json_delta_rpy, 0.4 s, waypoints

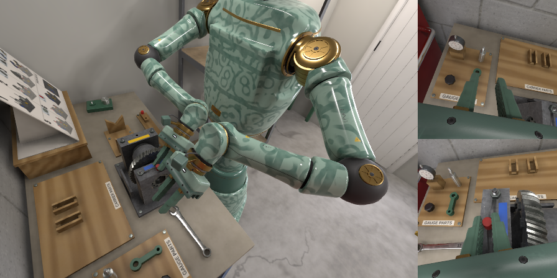R 438 93 987, 75 17 -64, 22 -98 0, 14. L 502 253 1051, 72 0 -70, 0 -100 0, 27. Base. Camera 588 489 1501, -48 -55 -68, -81 57 11

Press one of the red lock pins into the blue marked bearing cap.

{"right": {"position": {"x": 1.4, "y": -0.1, "z": -1.3}, "rotation": {"roll": -0.2, "pitch": 0.8, "yaw": -0.5}, "grip": 0.25}, "left": {"position": {"x": -0.1, "y": -0.5, "z": 0.4}}, "base": {"forward": 0.0, "left": -0.1, "turn_left": 0.0}}
